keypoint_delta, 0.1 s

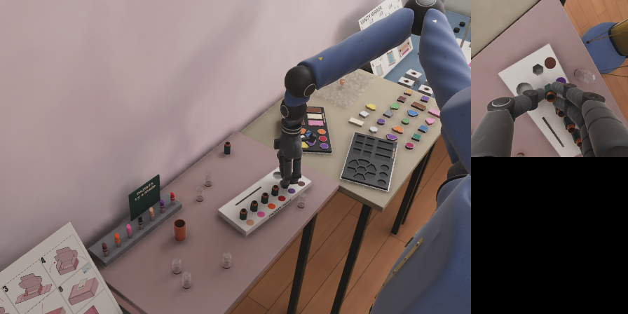R 213 1148 1206, 2 100 -7, 22 -7 -97, 10, tips 0 -18 176, 15 12 178, -15 17 177. Camera 1211, 3 66 75, 100 -4 0

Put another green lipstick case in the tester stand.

R501505501501500490497502509t500508497i500491496m500495498
